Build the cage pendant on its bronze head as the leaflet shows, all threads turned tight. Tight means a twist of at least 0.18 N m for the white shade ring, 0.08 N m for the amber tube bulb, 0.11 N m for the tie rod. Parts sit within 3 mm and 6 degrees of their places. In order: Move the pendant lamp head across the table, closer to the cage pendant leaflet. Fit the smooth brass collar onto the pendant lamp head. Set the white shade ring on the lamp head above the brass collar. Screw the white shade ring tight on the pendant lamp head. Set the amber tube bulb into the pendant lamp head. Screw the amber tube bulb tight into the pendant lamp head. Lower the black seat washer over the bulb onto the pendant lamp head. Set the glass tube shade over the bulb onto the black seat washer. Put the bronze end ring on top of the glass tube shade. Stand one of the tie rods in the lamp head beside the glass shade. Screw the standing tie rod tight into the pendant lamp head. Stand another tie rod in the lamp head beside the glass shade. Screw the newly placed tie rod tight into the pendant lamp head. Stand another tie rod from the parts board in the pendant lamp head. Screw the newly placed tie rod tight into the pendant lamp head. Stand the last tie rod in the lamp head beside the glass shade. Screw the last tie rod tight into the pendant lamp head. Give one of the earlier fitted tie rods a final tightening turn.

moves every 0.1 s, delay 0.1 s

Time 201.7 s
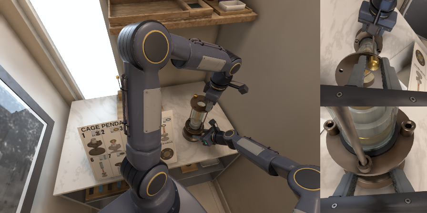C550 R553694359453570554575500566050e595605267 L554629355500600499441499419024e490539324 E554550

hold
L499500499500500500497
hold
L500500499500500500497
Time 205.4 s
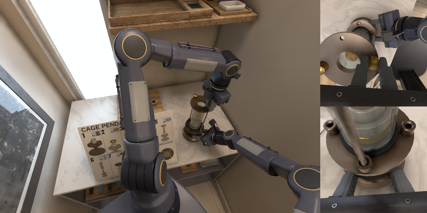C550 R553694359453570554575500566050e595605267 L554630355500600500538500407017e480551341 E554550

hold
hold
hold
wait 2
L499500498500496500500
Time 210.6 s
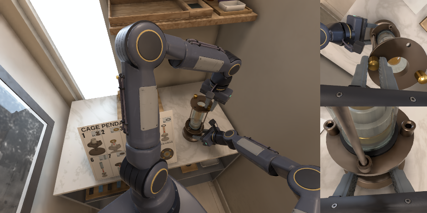C550 R553694359453570554575500566050e595605267 L554630355500600500441500581017e487541328 E554550

L500500499500559500500
L500500499500559500500
L500500499500557500500
L500500499500558500500
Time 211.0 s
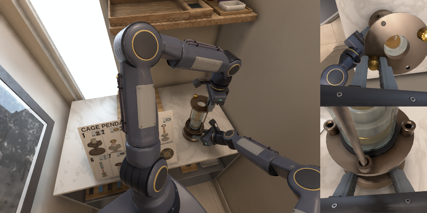C550 R553694359453570554575500566050e595605267 L554630355500600500514500599017e486543330 E554550

L500500498500559500497
L500500498500558500497
L500500498500558500500e495507509
L500500498500558500497
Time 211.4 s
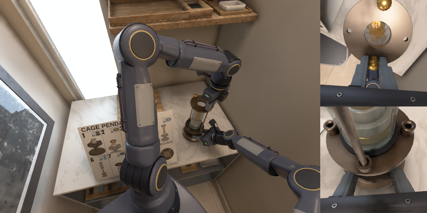C550 R553694359453570554575500566050e595605267 L554630355500600500585500553017e484544332 E554550

L500500498500559499500
L500500498500558499500
L500500498500558500500
L500500498500559500500e495510511
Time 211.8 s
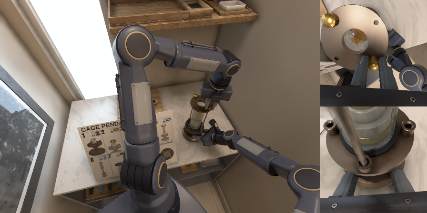C550 R553694359453570554575500566050e595605267 L554630355500600500595500468017e482547336 E554550

L500500498500558500500
L499500498500555500500
L499499498500534500500
hold
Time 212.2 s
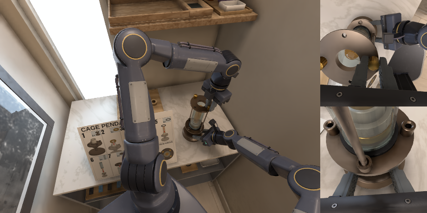C550 R553694359453570554575500566050e595605267 L554630355500600500542500409017e480551340 E554550

hold
L499499498500500500497
L499499498500500500497
hold
L499499498500499500510
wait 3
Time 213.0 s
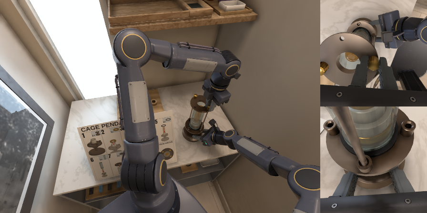C550 R553694359453570554575500566050e595605267 L554630355501600500538500407017e480551340 E554550

L500499499
hold
L500500499500496500500
L500500499500476500500
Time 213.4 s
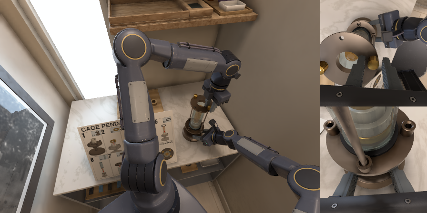C550 R553694359453570554575500566050e595605267 L554630355500600500539500408027e480551340 E554550

L500499499500454500500
L500499499500443500500
L499499499500442500500e504494494
L499499499500442500500
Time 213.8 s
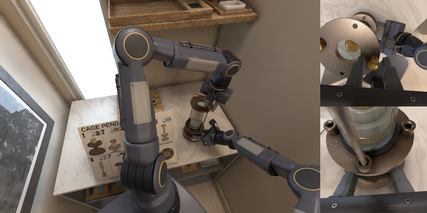C550 R553694359453570554575500566050e595605267 L554630355500600500588500453027e482548337 E554550

L500500499500443500500
L500499499500442500500
L500499499500442500500
L500499500500442500500
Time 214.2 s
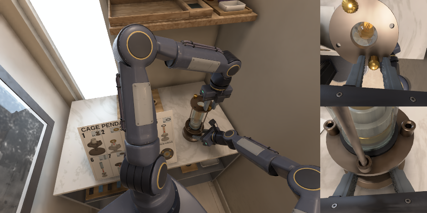C550 R553694359453570554575500566050e595605267 L554630355500600500593500537027e484545333 E554550

L500499499500442500500
L499499499500443500500
L499500499500443500500
L500500499500442500500
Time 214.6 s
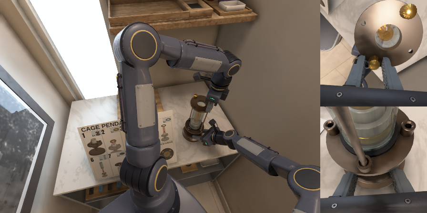C550 R553694359453570554575500566050e595605267 L554630355500600500531500595027e486543330 E554550

L500499499500441500500e503498497
L500499499500443500500
L499499499500441500500
L500499499500442500500
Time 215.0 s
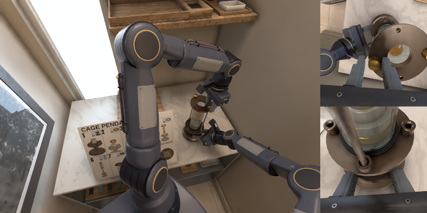C550 R553694359453570554575500566050e595605267 L554630355500600500446500584027e487541328 E554550

L500500499500442500500
L500500499500442499500
L499499499500442499500
L499499499499441500500
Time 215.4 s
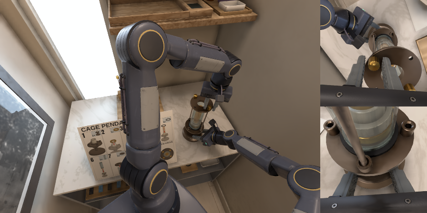C550 R553694359453570554575500566050e595605267 L554630355500600500401500513027e489540325 E554550

L500499499499442500500
L500500500500442500500
L500500499500447500497e502499498
L500499499500466500500
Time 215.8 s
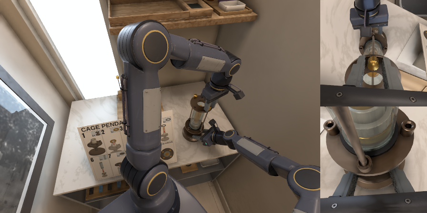C550 R553694359453570554575500566050e595605267 L554630355500600500420500440027e490539324 E554550

L499499499500488500497
L500499499500499500497
L500500499500501500497
hold
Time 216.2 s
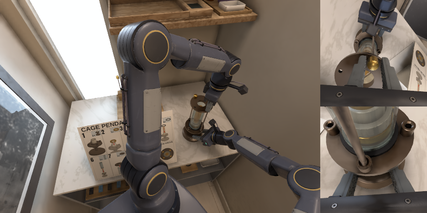C550 R553694359453570554575500566050e595605267 L554630355500600499441500419021e490539323 E554550

L499499499501500500497
hold
L499499499500500500497
hold
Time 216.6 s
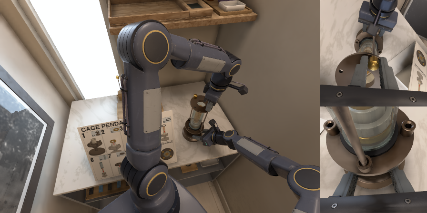C550 R553694359453570554575500566050e595605267 L554630355500600500441500419018e490539323 E554550

L499499499500500500497
L499500499500500500497
L499500499500504500497
L499500499500524500497
L499500499500546500497
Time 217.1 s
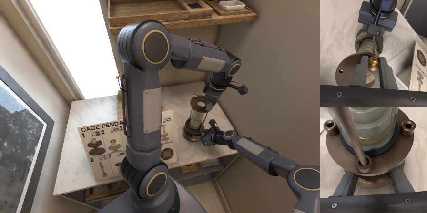C550 R553694359453570554575500566050e595605267 L554630355501600500439500421017e490539323 E554550

L499500499500557500497
L499500499500559500497
L500500499501558500497
L500500499501558500500
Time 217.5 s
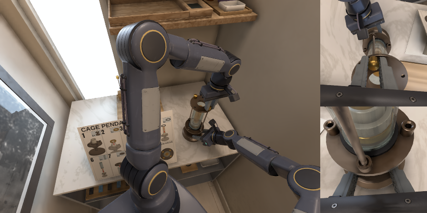C550 R553694359453570554575500566050e595605267 L554630355500600499401500485017e489540325 E554550

L500500499500559500500e496505508
L500500499500558500500
L500500499500557500500
L500500499500558500500
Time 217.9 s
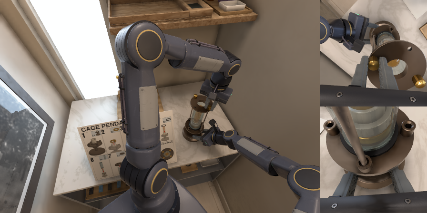C550 R553694359453570554575500566050e595605267 L554630355500600500426500567017e487541328 E554550

L500500499500558500500
L500500499500559500497
L500500499500559500497
L500500499500559499500e494506508
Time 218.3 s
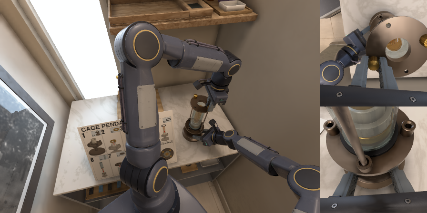C550 R553694359453570554575500566050e595605267 L554630355500600500503500600017e486542330 E554550

L500500498500558499497
L500500498501558500500
L500500498501558500500
L500500498500558500500
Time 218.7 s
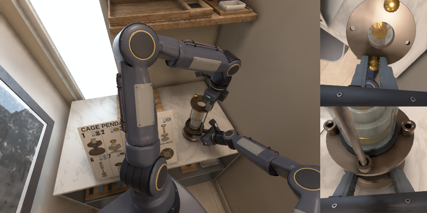C550 R553694359453570554575500566050e595605267 L554630355500600500579500561017e484544333 E554550

L500500498500558500500
L500500498500558500500e495508511
L500500498500558500500
L500500498500559500500
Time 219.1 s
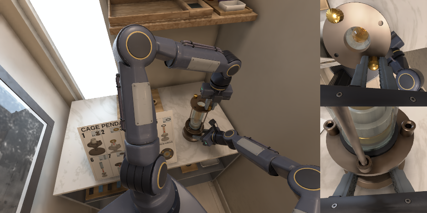C550 R553694359453570554575500566050e595605267 L554630355500600500594500467017e482548337 E554550

L500500498500557500500
L499500498500554500500
L499499498500533500497
L499499498500512500500
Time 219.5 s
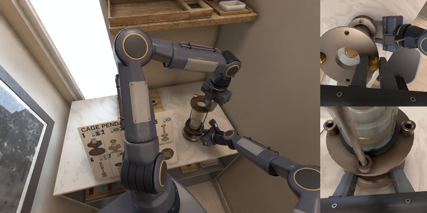C550 R553694359453570554575500566050e595605267 L554630355500600500542500409017e480551340 E554550

hold
L499499498500500500497
L499499498499500500497
hold
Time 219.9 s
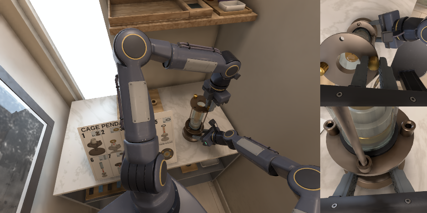C550 R553694359453570554575500566050e595605267 L554630355500600500537500407017e480551340 E554550

L499499498500499500500
hold
hold
L499499498500499500510
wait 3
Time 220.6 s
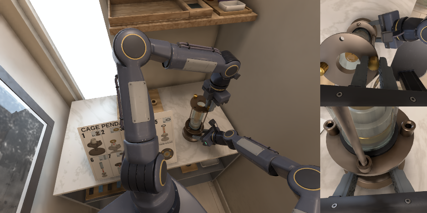C550 R553694359453570554575500566050e595605267 L554630355501600500538500407017e480551340 E554550

L500499499
hold
L500500499500487500500
L500500499500463500500e503497497
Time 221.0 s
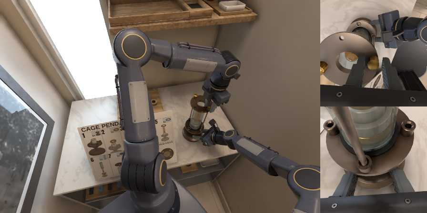C550 R553694359453570554575500566050e595605267 L554630355501600500541500409027e480551340 E554550

L500499499500448500500
L500499499500442500500
L500499499500443500500
L500499499499441500500
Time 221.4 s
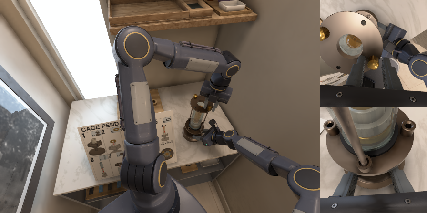C550 R553694359453570554575500566050e595605267 L555630355501600500592500462027e481548337 E554550

L499499499499441500500
L499499500500441500500
L500500499500441501500
L500500499500443500500
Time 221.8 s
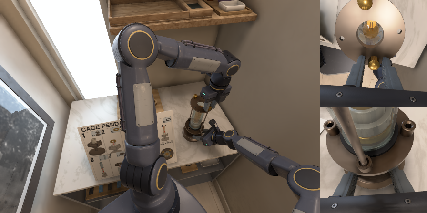C550 R553694359453570554575500566050e595605267 L554630355500600500588500548027e484545333 E554550

L500499499500442500500e503497496
L499499499500442500500
L499500499500442500500
L500499499500442500500
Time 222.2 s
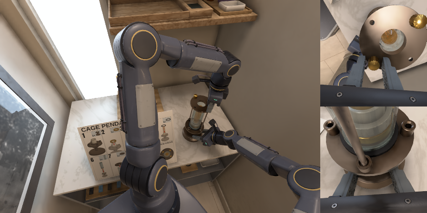C550 R553694359453570554575500566050e595605267 L554630355500600500520500598027e485543331 E554550

L500499499500442500500
L500499499500442500500
L500499499499442500500
L500499499499442500500
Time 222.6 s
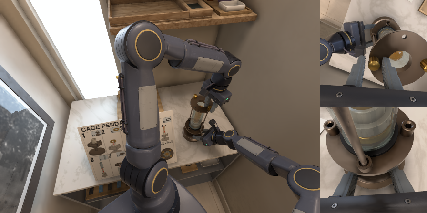C550 R553694359453570554575500566050e595605267 L554630355500600500438500578027e487541328 E554550

L500500499500442500500
L499500499500442500500e502499497
L499499499500441500500
L499499499500443500500
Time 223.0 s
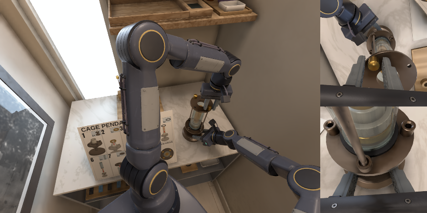C550 R553694359453570554575500566050e595605267 L554630355500600500400500502027e489540326 E554550

L501499499500442500500
L500500499500442500500
L500500499500454500492
L500499499500478500500
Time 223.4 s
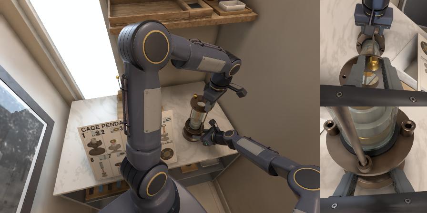C550 R553694359453570554575500566050e595605267 L554630355500600500433500426027e490539324 E554550

hold
hold
L499500499500500500492
hold
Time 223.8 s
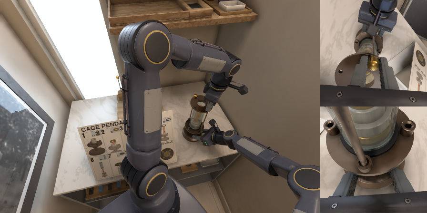C550 R553694359453570554575500566050e595605267 L555630355500600500441500419017e491539323 E554550

hold
hold
L499500499500513500493
L499500499500536500500
L499500499500552500500
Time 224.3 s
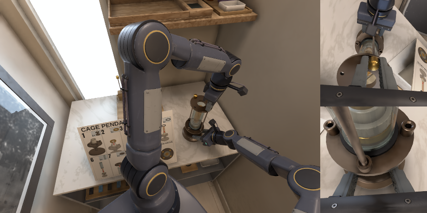C550 R553694359453570554575500566050e595605267 L554630355500600500430500429016e490539323 E554550

L499500499500557500500
L499500499500557500500e495504507
L500500499500556500500
L500500499500557500500
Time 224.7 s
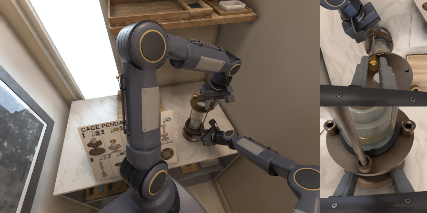C550 R553694359453570554575500566050e595605267 L554630355500600500400500506016e489540325 E554550

L500500499500557499500
L500500499500558499500
L500500499500556500500
L500500499500557500500
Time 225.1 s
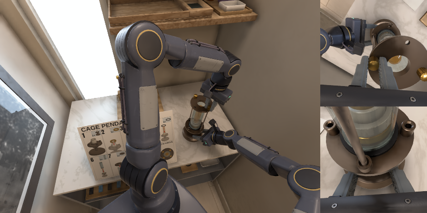C550 R553694359453570554575500566050e595605267 L554630355500600500439500579016e487541328 E554550

L500500499500558499500e495505508
L500500499500558499500
L500500499500556500500
L500500498500556500500
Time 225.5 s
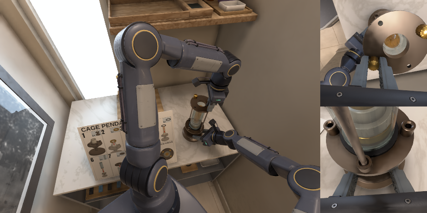C550 R553694359453570554575500566050e595605267 L554630355500600500522500598016e486543330 E554550

L500499498500557500500
L500499498500558499500
L500499498500557499500e495507509
L500499498500554500500
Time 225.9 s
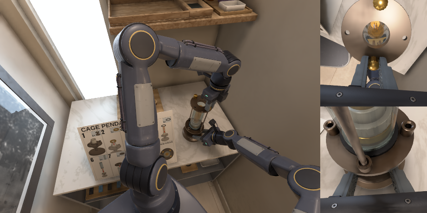C550 R553694359453570554575500566050e595605267 L554630355500600500588500548016e484544333 E554550

L500499498500546500500
L500499498500538500500
L500499498500532500500
L500499498500529500500
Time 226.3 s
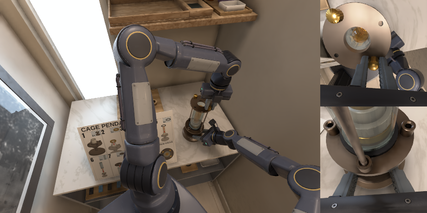C550 R553694359453570554575500566050e595605267 L554630355500600500599500484016e483547336 E554550

L500499498500529500500
L500499498500529499500
L500499499500529499500
L500499499500529500500
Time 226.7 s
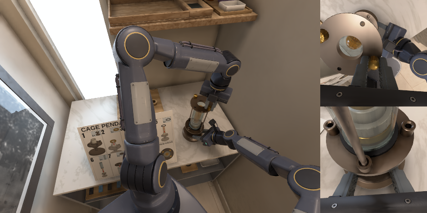C550 R553694359453570554575500566050e595605267 L554630355500600500583500444017e482548337 E554550

L500499499500529500500e497507508
L500500499500530500500
L500500499500529500500
L500500499500522500500
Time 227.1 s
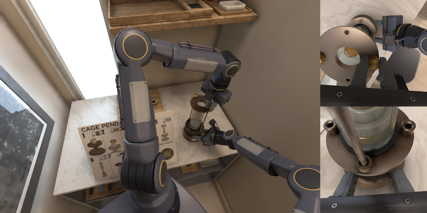C550 R553694359453570554575500566050e595605267 L554630355500600500552500414017e481551340 E554550

L500500499500512499500
hold
hold
L500500499500500500513
hold
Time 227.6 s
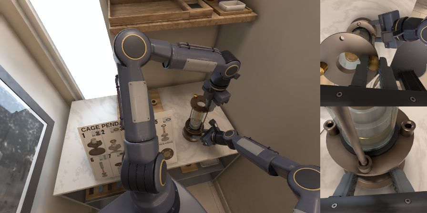C550 R553694359453570554575500566050e595605267 L554630355501600500538500408017e480551341 E554550

hold
hold
L499497499
L499487499
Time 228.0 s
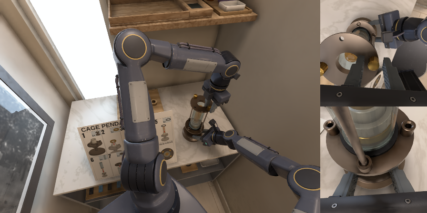C550 R553694359453570554575500566050e595605267 L554630355500600500538499408030e480552341 E554550

L496478501501498500500
L482480512503491498500
L467489524506483495503
L457498531508479493500
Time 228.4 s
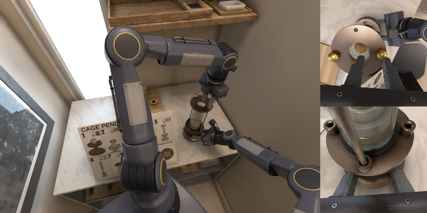C550 R553694359453570554575500566050e595605267 L549623359503600503547501412030e476548336 E554550

L454504533509478494500
L454507534509477495500
L453508534509477495500
L452508533510477495500
